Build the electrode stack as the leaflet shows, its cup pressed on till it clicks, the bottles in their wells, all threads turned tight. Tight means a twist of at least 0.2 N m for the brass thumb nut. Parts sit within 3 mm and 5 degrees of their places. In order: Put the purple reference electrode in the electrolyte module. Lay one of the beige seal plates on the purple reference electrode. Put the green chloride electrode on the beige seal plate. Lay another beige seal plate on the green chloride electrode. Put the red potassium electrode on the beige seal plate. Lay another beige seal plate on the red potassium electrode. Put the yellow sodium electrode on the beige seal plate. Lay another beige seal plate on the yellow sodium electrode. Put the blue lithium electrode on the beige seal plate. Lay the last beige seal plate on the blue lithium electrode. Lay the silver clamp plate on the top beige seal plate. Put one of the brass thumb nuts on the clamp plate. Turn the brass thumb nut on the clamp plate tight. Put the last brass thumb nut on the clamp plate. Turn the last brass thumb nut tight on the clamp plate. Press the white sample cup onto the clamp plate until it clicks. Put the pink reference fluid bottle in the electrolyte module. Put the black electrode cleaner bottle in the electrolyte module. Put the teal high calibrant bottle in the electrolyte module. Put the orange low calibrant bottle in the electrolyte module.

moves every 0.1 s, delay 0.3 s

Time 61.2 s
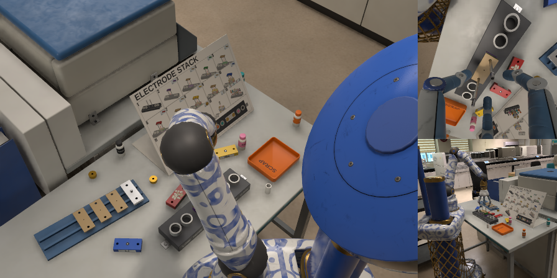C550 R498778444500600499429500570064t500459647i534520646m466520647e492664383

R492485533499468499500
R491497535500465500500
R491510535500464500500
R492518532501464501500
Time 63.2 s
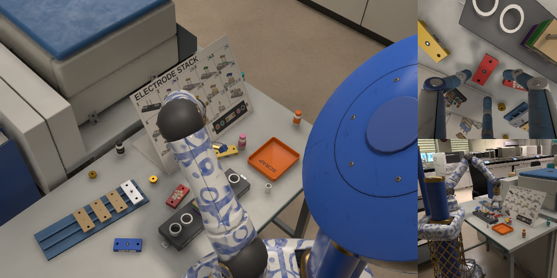C550 R490796472500600500429500429064t500459647i535520646m465520647e488678412

R500524499
R500519500
R500513500
R500507500
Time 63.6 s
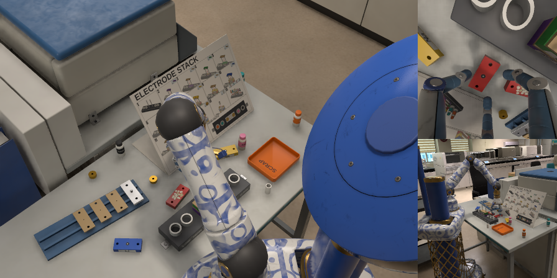C550 R490804472500600500429500429064t500459647i535520646m465520647e486681415

Re496502500
hold
Rt500503500i498499500m502498500
Rt500505500i496498500m504497500
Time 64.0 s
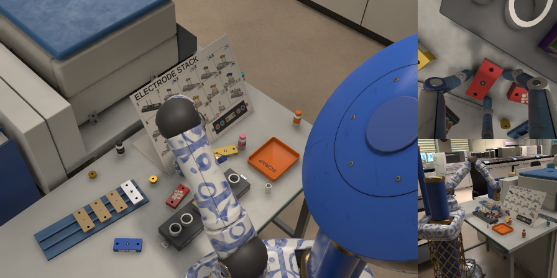C550 R490809472500600500429500429064t500459647i535520646m465520647e486684419

Rt500506500m504497500
Rt500506500i496498500m505498500
Rt500506500i496498500m505498500
Rt500506500i496498500m505498500
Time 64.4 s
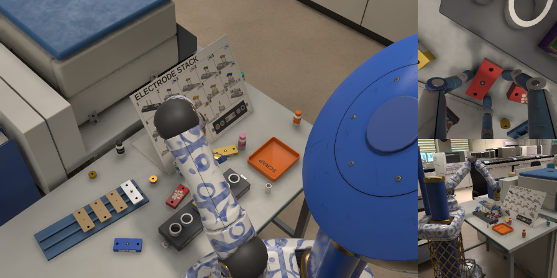C550 R490809472500600500429500429058t500463647i533519646m468518647e485685419

Rt500500499i496497500m500499500
Ri496497500
Ri496497500
Ri496497500
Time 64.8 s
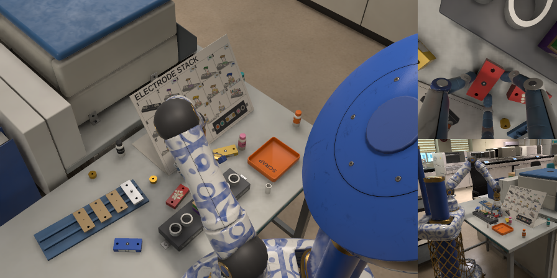C550 R490809472500600500429500429050t500468647i529518647m472517647e485685418

Rt500500501i495497500
Rt500503499i496497498m505497498
Rt500507498i494496497m508495497
Rm507496498
Rt500507498i496495498
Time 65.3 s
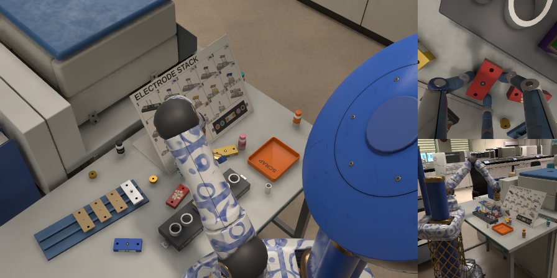C550 R490809472500600500429500429049t500465647i525515647m471516647e485685418

Rm502497500
Ri497494499
hold
hold
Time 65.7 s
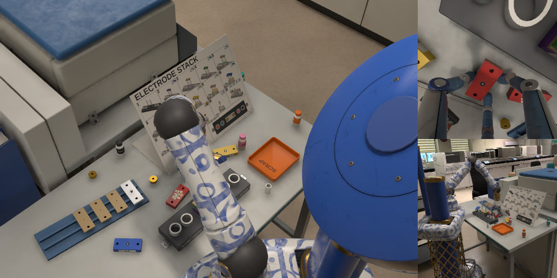C550 R490809472500600500429500429043t500467646i522515646m476515645e485685419

R500487500
R500473500500502500500
R500463499500513500500i498494498m501496499
R501458498500526500500
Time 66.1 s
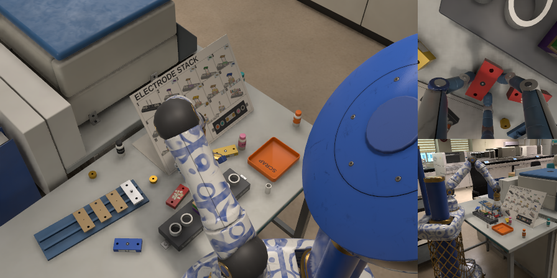C550 R490809472500600500429500429043t500467646i523515646m476515646e485685418

R501456496500534500500
R502456495500536500500
R503457492499536500500e499486473
R505459489499536500500m500496500
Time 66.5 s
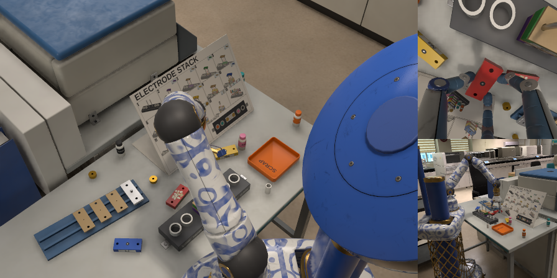C550 R490795471500600501417500444043t500466646i523514646m476515646e486678410

R507461483499536499500
R509464478499536499500
R511469473499536500500
R513476469500536500500
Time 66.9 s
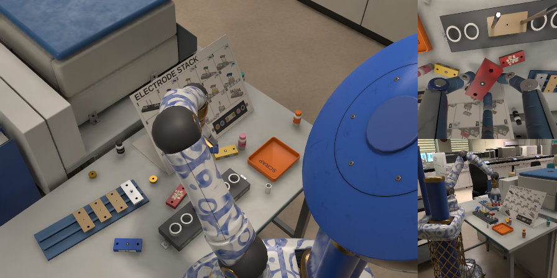C550 R491777468499600501400499492043t500466646i523514646m476514646e487671399

R514489464499536500500e522487467
R513503464499533499500
R509513474499522499500
R505516486499511499500
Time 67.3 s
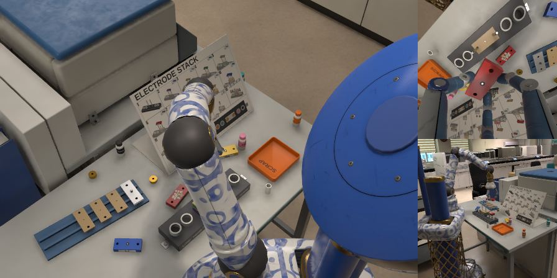C550 R496764457499600501410499543043t500466646i523514646m476514646e495663384

R502511495m500495499
hold
hold
R500500500
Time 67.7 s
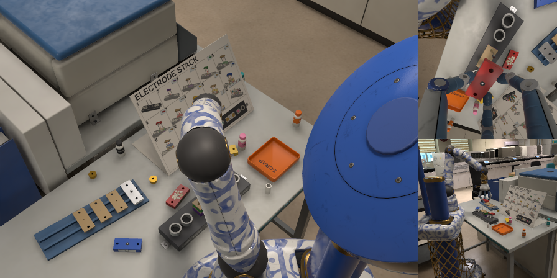C550 R500767447500600501429499570043t500466646i523514646m476514646e499661377

hold
R499500499
R497500497
R496500496501499499500
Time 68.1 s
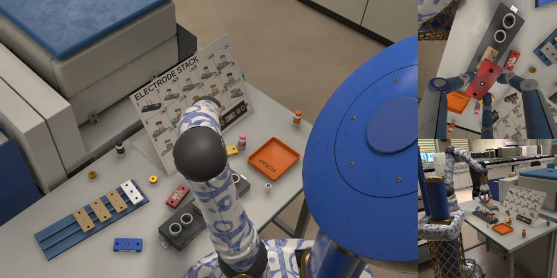C550 R500768446500600500429500571043t500466646i523514646m476513646e498661378

R496501497
R496501497
R496502497500499499500
R497502497
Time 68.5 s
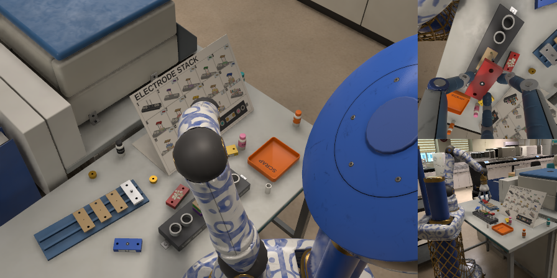C550 R499769445501600501429500570043t500466646i523514646m476513646e499661377

R498503498
R499503500
R500503500
R500502500
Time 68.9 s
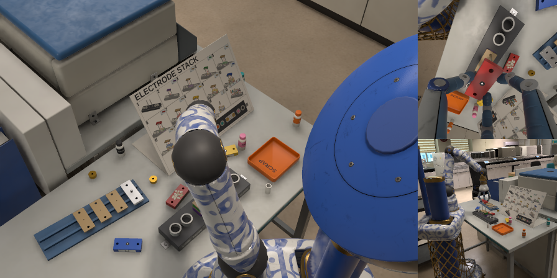C550 R498769444502600501428501569043t500466646i523514646m476513646e498661376

R500502500
hold
hold
hold
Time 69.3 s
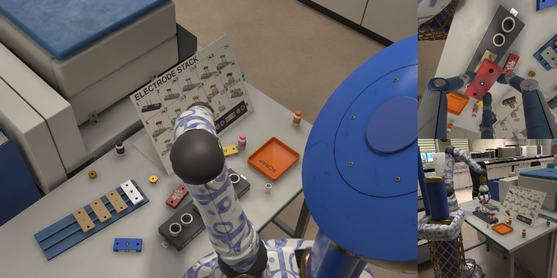C550 R497771444502600501428501569043t500466646i523514646m476513646e497662376

R500504499
R500511499
R500521500
R500530500
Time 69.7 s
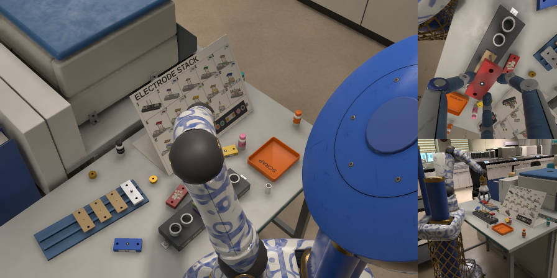C550 R497771444502600501428501569043t500466646i523514646m476513646e497662377

R501534500
R501533500
R501525500
R500515500t500506498i499496499m500497499
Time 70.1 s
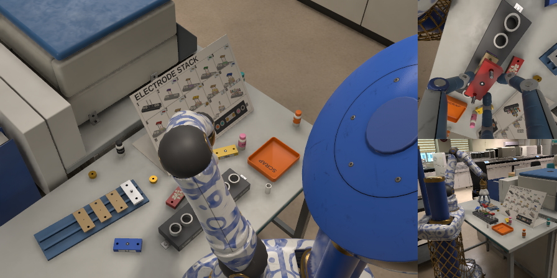C550 R497781444502600501428501569043t500466646i523514646m476513646e492664381

R500506499t500502500i500499500m500499500
Rt500499500i501500500m499500500
Rt500499500i501501500m499500500
Rt500498500i502501500m498501500
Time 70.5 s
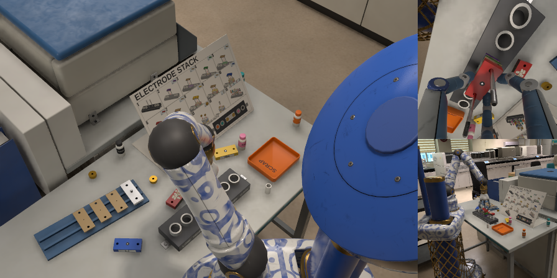C550 R497791444502600501428501569043t500466646i523514646m476514646e486668389

Rt500498500i503501500m497501500
Rt500497500i504501500m496502500
Rt500499500m497501500
Rt500501500
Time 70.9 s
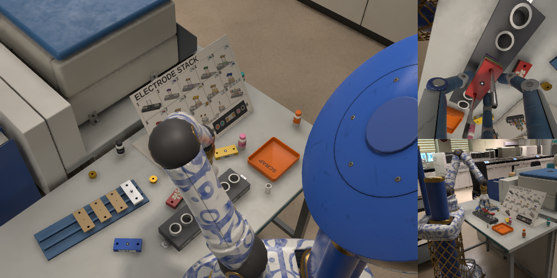C550 R497791444502600501428501569047t500464647i524516646m474515646e486668389

Ri504502500m497502500
Ri504502500m497502500
hold
Ri502501501
hold
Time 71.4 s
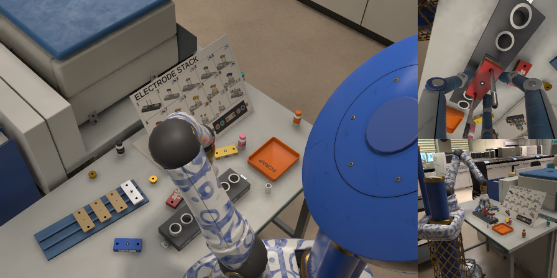C550 R497791444502600501428501569053t500463647i528517646m471517646e486668389

hold
R500487500t500499500i501500500m499501500
R500473500e510490481
R500463500
R498459500i501500500
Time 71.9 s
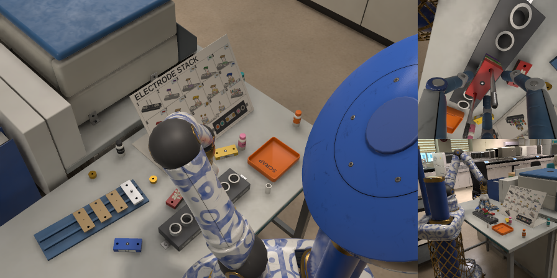C550 R497791444502600501428501569057t500463647i532519647m468518646e486668389

R492457499500497500500
R483459497500493500500e526490477
R467470494499486499500e513496484
R454482492499481499500e499500490
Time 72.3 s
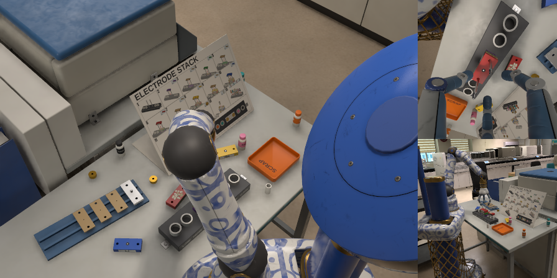C550 R497775444502600502428500569059t500462647i533519647m467519646e494663380

R447493491499478500500e487503495
R446500491499477500500e478506498
R446506491499477500500e473509499
R446510491499477501500e471511500
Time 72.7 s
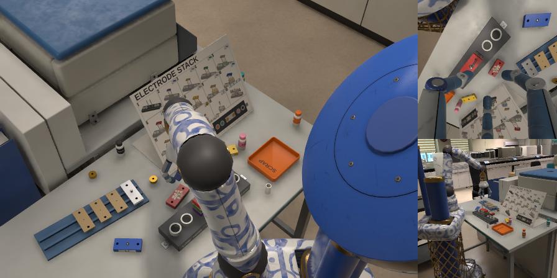C550 R482764441502600502415501552059t500462647i533519647m467519646e500660372

R448515491499477502500e469513501
R449518491499477502500
R449520492500477501500
R449521492500477501500
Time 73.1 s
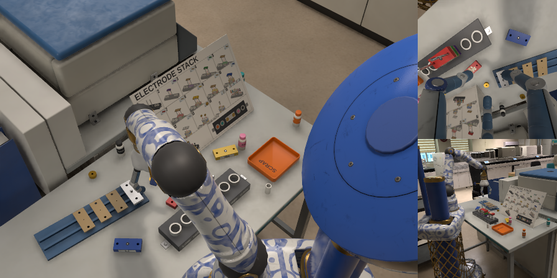C550 R460767437502600501402502521059t500462647i533519647m467519646e489664371

R449522492499477502500
R450522492499477502500
R450522492500477502500
R450523492500477501500e472524504
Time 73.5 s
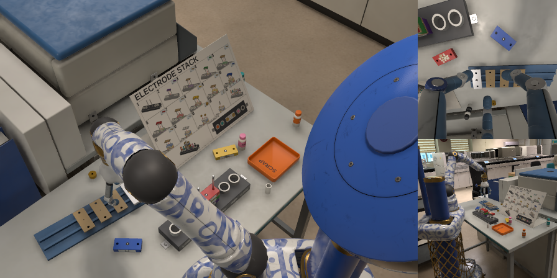C550 R439775433502600501401502488059t500462647i533519647m467519646e476671372

R451525492500477501500e472527505
R455526492500479502500e475527506
R467524494500485502500
R480520497500493502500
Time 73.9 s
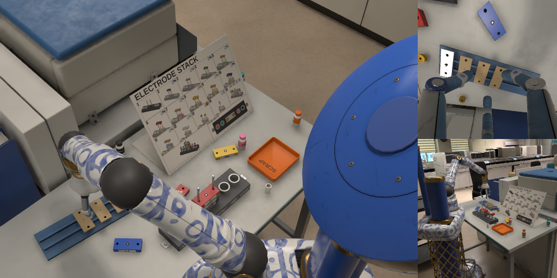C550 R418785429502600500410502457059t500462647i533519647m467519646e464680375

R491512499
R497505500500499501500
hold
hold
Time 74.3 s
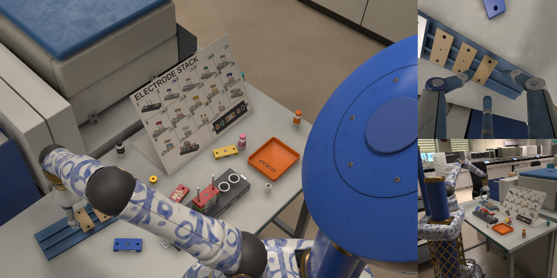C550 R406794427501600500419501441059t500462647i533519647m467519646e456690377

R500512500
R499523501
R499526501
R500521500
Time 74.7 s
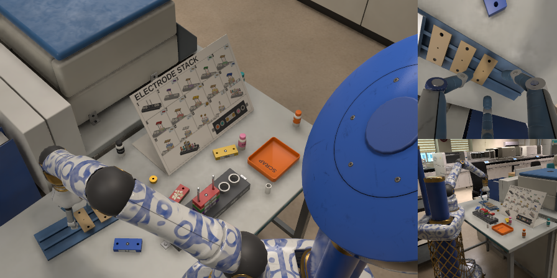C550 R405795427500600500419500441059t500462647i533519647m467519646e455690377

R501516499
R500511500
R500506501
hold
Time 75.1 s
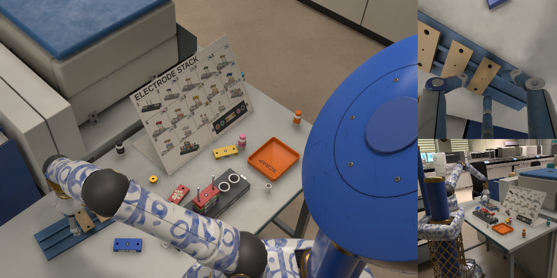C550 R405805427500600500419500441059t500462647i533519647m467519646e452695379

hold
Rt500503500i497499500m502499500
Rt500505500i495497500m504498500
Rt500505500
Rt500505500i495497500m504498500
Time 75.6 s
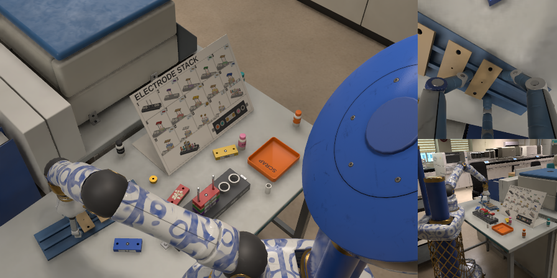C550 R405807427500600500419500441059t500462647i533519647m467519646e451696380

Rt500501500i495497500m504498500
Ri500500499m504497500
Ri501500499m504497500
Rm504497500
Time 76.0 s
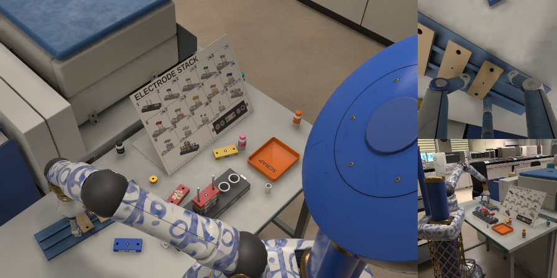C550 R405807427500600500419500441050t500467647i528516647m471517646e451696380

Rm500499500
Rt500505498i495497499m504497498
Rt500506498i494496498m506496497
Ri495496499m506496498
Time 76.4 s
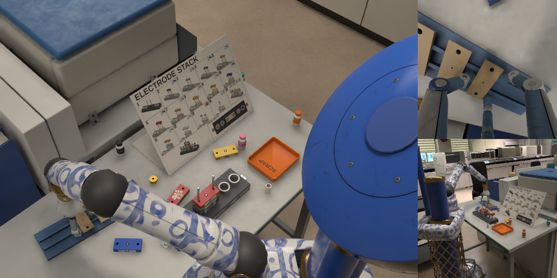C550 R405807427500600500419500441049t500466647i528517646m474516647e451696380

hold
Ri496497499
hold
hold
R500498500
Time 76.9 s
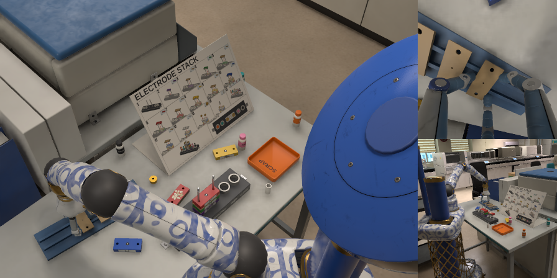C550 R405807427500600500419500441047t500467646i527516646m474516646e451696380

R501494500
R504485500
R509478502500501500500i498497499m503495498
R522472505500509500500e514479493
R535470507500517500500
R544471507500520499500
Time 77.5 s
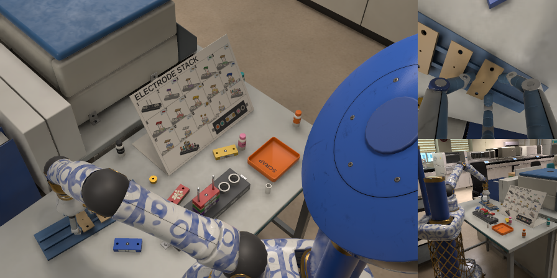C550 R406804427500600500419500441044t500467646i525516646m476516646e452695379

R547473508499521499500
R547474509499521499500m502495499
R547474509500522499500
R547473509500522499500e525480493
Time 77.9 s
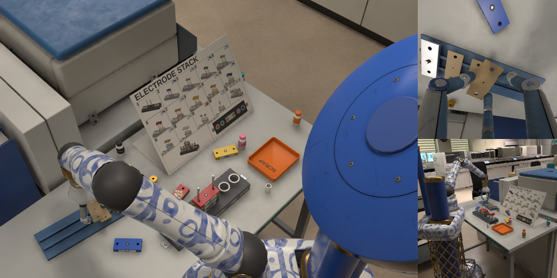C550 R419792430499600501409500458044t500467646i525515646m476515646e461684377

R547473509500522499500i500497500m502495499
R546473510500522499500
R546473510500522499500
R547474510499521499500
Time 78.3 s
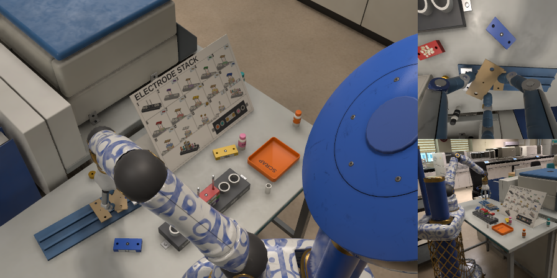C550 R438781434499600500401499487044t500467646i525515646m476515646e472674375

R548476509499521499500
R550480510500522499500e526489498
R551485510500522498500
R552492509500522498500
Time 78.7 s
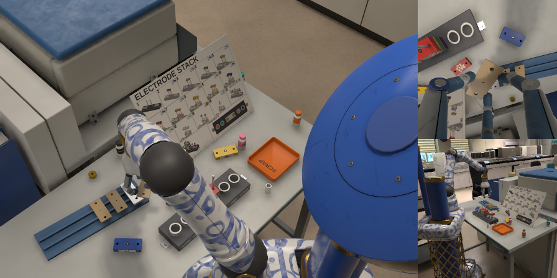C550 R458770438499600500402499518045t500467646i525515646m475515646e486666374

R552499510500522499500
R552507509500521499500i500496499
R548514508500520499500
R535517506500514499500
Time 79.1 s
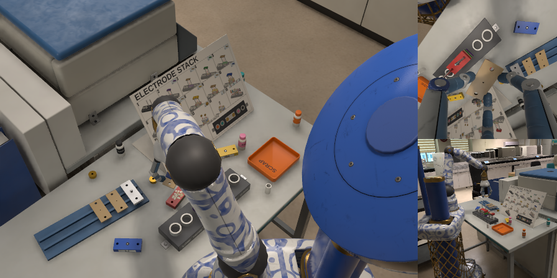C550 R479764442499600500412499548045t500467646i525515646m475515646e497661373

R521517504
R509511502500502499500
R503504501
hold
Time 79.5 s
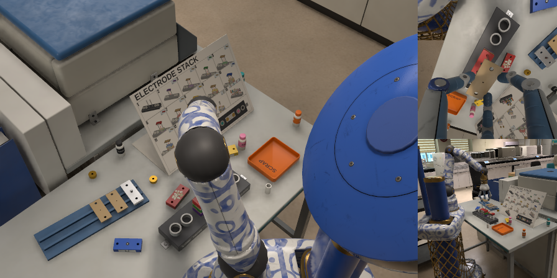C550 R498769446499600500428499570045t500467646i525514646m476515646e499661378

hold
R499499499
R498500498500500499500
R497500497
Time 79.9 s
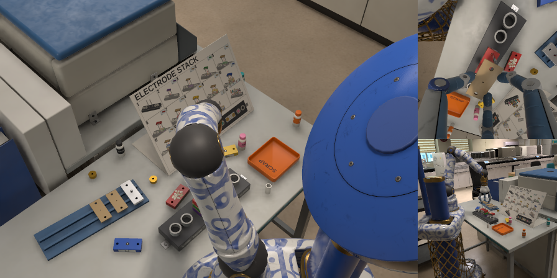C550 R500772446500600500429500571045t500466646i525514646m476515646e497662380

R496500497
R496501497
R497502497499501499500
R497502498
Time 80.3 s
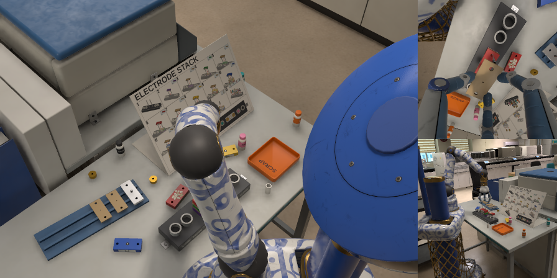C550 R499772445500600500429501571045t500466646i525514646m476515646e497662379

R498502499500500500500
R500502500
R501502500
R500502500
